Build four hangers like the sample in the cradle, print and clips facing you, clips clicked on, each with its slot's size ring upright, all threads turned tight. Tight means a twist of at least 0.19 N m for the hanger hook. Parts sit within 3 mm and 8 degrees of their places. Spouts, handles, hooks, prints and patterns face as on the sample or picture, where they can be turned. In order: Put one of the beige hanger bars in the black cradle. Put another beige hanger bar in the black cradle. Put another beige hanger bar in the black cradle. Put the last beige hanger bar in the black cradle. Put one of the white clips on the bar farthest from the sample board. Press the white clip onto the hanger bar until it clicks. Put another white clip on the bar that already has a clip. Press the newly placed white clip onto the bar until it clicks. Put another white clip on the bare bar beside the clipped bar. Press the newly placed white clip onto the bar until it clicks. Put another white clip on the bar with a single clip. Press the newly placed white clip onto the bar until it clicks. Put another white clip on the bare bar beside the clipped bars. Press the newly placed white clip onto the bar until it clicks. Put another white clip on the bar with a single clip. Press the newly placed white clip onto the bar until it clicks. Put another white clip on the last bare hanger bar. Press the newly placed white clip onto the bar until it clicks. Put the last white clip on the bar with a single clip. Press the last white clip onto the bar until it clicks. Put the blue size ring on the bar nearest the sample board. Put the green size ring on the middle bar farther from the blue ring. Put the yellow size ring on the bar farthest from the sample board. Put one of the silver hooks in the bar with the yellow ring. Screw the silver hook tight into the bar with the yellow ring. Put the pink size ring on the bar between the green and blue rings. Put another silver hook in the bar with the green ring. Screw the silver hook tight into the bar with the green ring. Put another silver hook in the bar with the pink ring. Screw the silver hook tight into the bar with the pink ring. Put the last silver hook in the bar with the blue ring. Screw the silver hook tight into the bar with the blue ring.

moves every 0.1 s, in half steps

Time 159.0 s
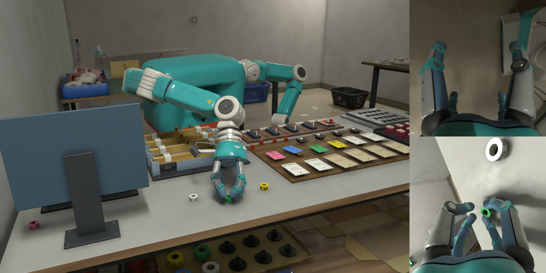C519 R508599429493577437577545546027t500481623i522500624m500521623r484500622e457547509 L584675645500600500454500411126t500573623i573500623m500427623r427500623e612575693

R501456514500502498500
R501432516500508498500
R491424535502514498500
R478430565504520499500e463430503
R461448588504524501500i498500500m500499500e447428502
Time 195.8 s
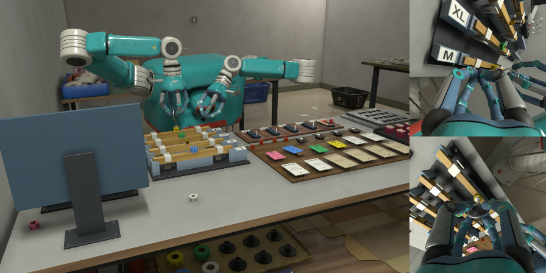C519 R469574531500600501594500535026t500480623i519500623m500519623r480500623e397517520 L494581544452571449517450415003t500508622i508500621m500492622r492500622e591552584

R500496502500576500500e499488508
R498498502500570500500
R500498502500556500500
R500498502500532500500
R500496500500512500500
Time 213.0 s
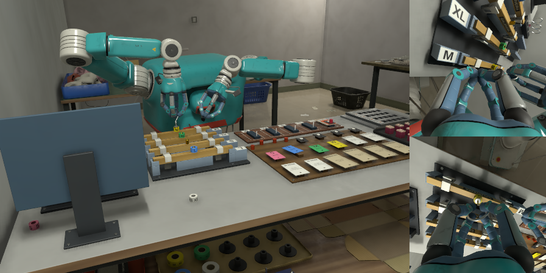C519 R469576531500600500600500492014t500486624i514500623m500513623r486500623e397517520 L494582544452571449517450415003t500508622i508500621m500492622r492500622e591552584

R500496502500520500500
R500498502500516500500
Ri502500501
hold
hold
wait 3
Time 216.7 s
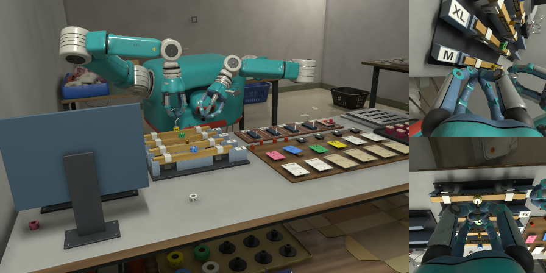C519 R469576531500600501587500451014t500486624i513500623m500513623r486500623e397515521 L494582544452571449517450415003t500508622i508500621m500492622r492500622e591552584

R502496500500540500500
R500498502500530500500
R500498502
R500498502498502500500i503500501
hold
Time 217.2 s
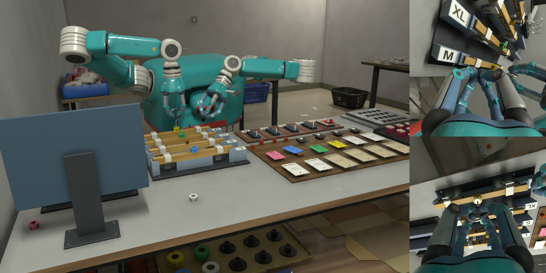C519 R469576531500600500577500436014t500486624i513500623m500513623r486500623e397515521 L494582544452571449517450415003t500508622i508500621m500492622r492500622e591552584

hold
hold
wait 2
R500498502500534500500e501490506
R500498502500562500500
R500496502500548500500i503500501
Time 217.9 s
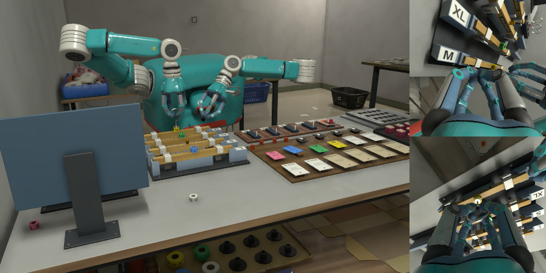C519 R469576531500600500557500418014t500486624i513500623m500513623r486500623e397514522 L494581544452571449517450415003t500508622i508500621m500492622r492500622e591552584

hold
hold
Ri503500501
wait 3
R502498502500534500500
R502498502500560500500
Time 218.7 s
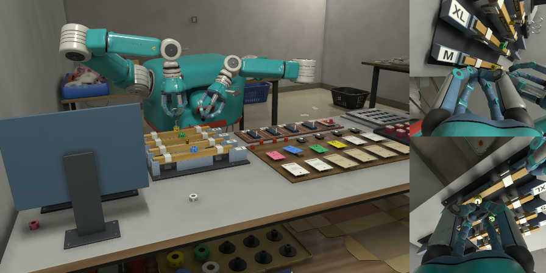C519 R469576531500600500547500412014t500486624i514500623m500513623r486500623e397513522 L494582544452571449517450415003t500508622i508500621m500492622r492500622e591552584

R500498500500546500500r501500499
R500498500500518500500
hold
Rr501500500
hold
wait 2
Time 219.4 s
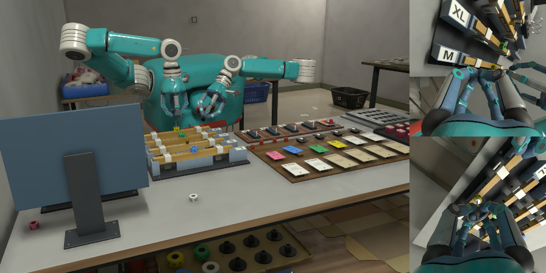C519 R469576530500600500528500404014t500486624i514500623m500513623r486500623e397513522 L494582544452571449517450415003t500508622i508500621m500492622r492500622e591552584

R500498502500534500500
R500498502500562500500e503488507
R500496502500546500500
R500496502500516500500
hold
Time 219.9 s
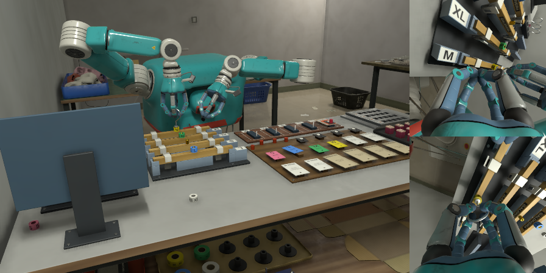C519 R469576531500600500499500400014t500486624i514500623m500513623r486500623e397511523 L494582544452571449517450415003t500508622i508500621m500492622r492500622e591552584

hold
hold
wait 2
R500498502500534500500
R500498502500562500500
R502498502500546500500
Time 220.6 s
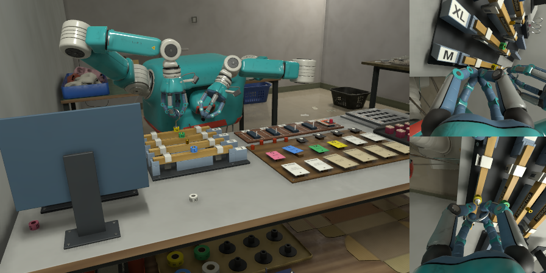C519 R469576531500600500473500404014t500486624i514500623m500513623r487500623e397511524 L494582544452571449517450415003t500508622i508500621m500492622r492500622e591552584

R502496502500516500500i502500501
Ri501500500
hold
R500498502
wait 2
R500498502500534500500
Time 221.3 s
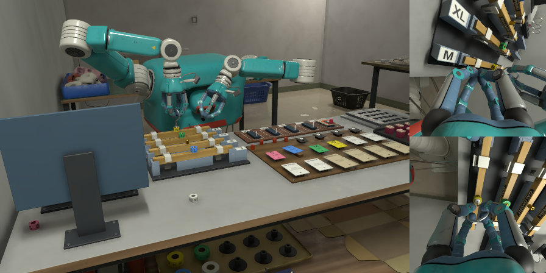C519 R469576531500600500468500405014t500486624i514500623m500513623r486500623e397511524 L494582544452571449517450415003t500508622i508500621m500492622r492500622e591552584

R500498502500562500500e502488509
R500496502500548500500
Ri500500501
hold
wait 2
Ri500500499
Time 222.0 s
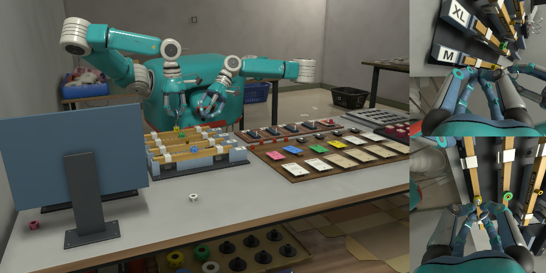C519 R469576531500600500443500418014t500486624i514500624m500513623r486500623e397509525 L494581544452571449517450415003t500508622i508500621m500492622r492500622e591552584

hold
R500498502500506500500i500500499r500500499
R500498502500518500500r500500499
R500498502500520500500r501500500
Rr500500501
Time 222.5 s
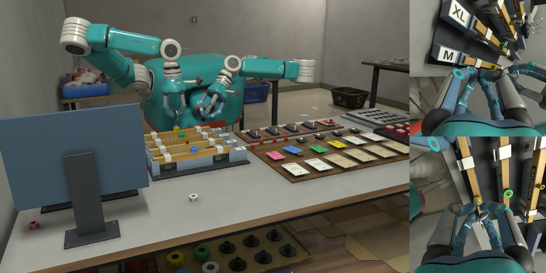C519 R469576531500600500435500424014t500486624i514500623m500513623r486500623e397509525 L494582544452571449517450415003t500508622i508500621m500492622r492500622e591552584

hold
Ri500500501r501500500
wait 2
Rr501500499
hold
R500496500500508500500
R500496500500518500500
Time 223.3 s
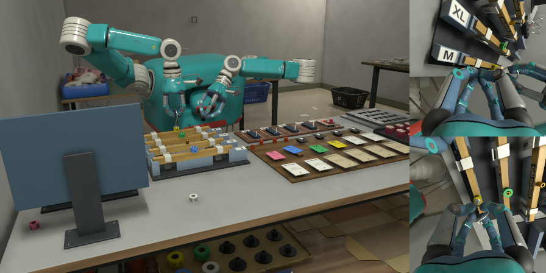C519 R469576530500600500432500426014t500486624i514500624m500513623r486500623e397509525 L494582544452571449517450415003t500508622i508500621m500492622r492500622e591552584

R500498502500520500500
hold
Ri500500499
hold
hold
Rr501500500
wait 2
R500496502500534500500
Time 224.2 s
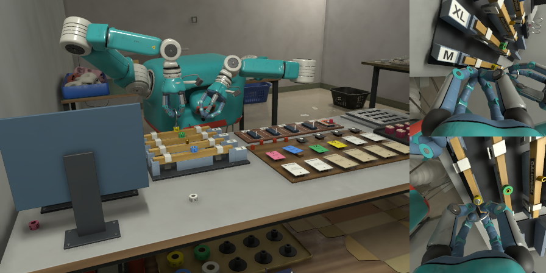C519 R469576531500600500427500431014t500486624i514500623m500513623r486500623e398509525 L494582544452571449517450415003t500508622i508500621m500492622r492500622e591552584

R500496502500560500500
R500496502500546500500i500500501
R500498500500518500500
R500498500r501500499
hold
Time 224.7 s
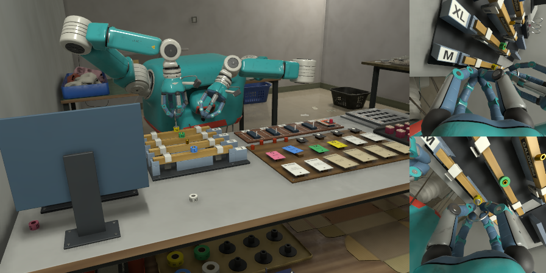C519 R469576530500600501410500456014t500486624i514500624m500513623r487500623e398508526 L494582544452571449517450415003t500508622i508500621m500492622r492500622e591552584

hold
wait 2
R500496502500472500500t500498500i502500500m500502500r499500500
R500496502500448500500t500494499i507500499m500506500r494500500e502502498
R500494502500452500500i506500499r493500500
R500488502500468500500t500496500i504500500
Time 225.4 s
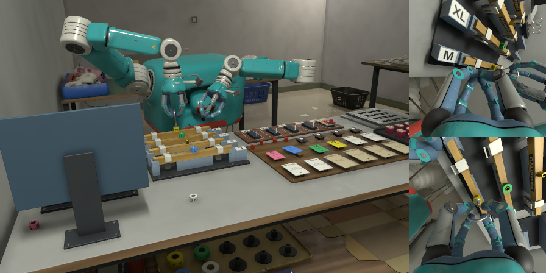C519 R469575531500600501425500434022t500482623i518500623m500517623r483500623e398508525 L494582544452571449517450415003t500508622i508500621m500492622r492500622e591552584

R500462502500482500500
R498440502500484500500r499500500
R500452502498456500500
R500480502498422500500
R500498500500404500500e499510494
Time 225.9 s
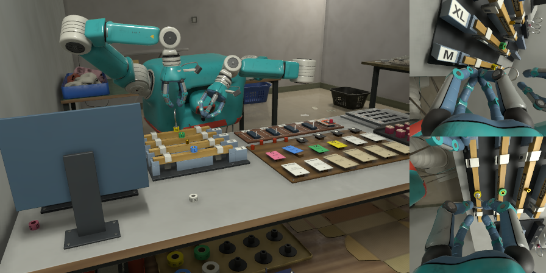C519 R469566531500600500456500410026t500480623i520500623m500519623r480500623e397508526 L494581544452571449517450415003t500508622i508500621m500492622r492500622e591552584

R498500500500400500500
R500498502500398500500
R500496502500400500500
R500498500500400500500e500510492
R500498502500400500500
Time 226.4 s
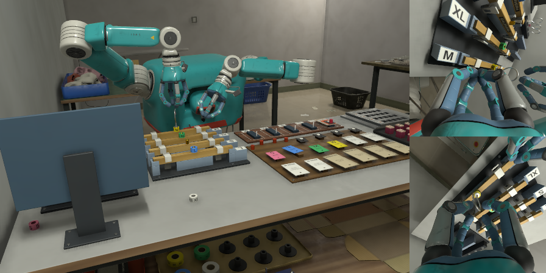C519 R469567530500600500544500410026t500480623i520500623m500519623r480500623e397511524 L494581544452571449517450415003t500508622i508500621m500492622r492500622e591552584

R498498502500398500500
R498498502500398500500
R500498502500400498500e499510494
R500496502500400498500
R500496502498398500500
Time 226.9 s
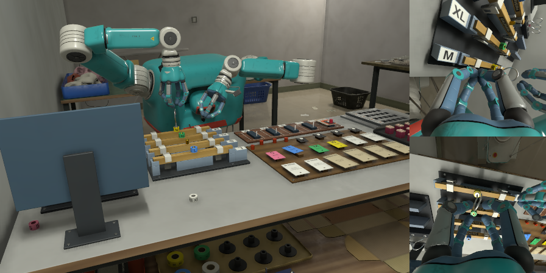C519 R469566531500600501598500482026t500480623i520500623m500519623r480500623e396515522 L494581544452571449517450415003t500508622i508500621m500492622r492500622e591552584

R500498500498398500500
R500498502500398500500e503508493
R500502502500404500500
R500528502500426500500
R498552502500452500500t500504500i496500500m500496500r503500500
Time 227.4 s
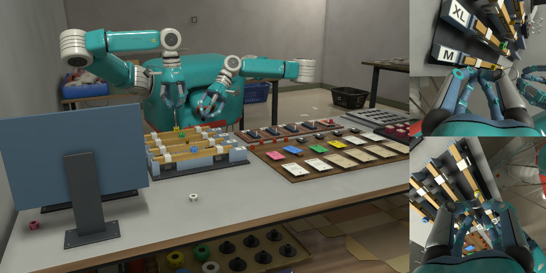C519 R469569531500600501578500562026t500480623i520500623m500519623r480500623e397518519 L494581544452571449517450415003t500508622i508500621m500492622r492500622e591552584

R498542502500482500500t500505500i495500500m500495500r504500500
R500518502500508500500t500505500i495500500m500495500
R500504502500524500500t500503500r504500501
R500500502500530500500t500503499i495500498m500496498r503500499
R500500500498534500500t500507497i489500495m500490495r510500496
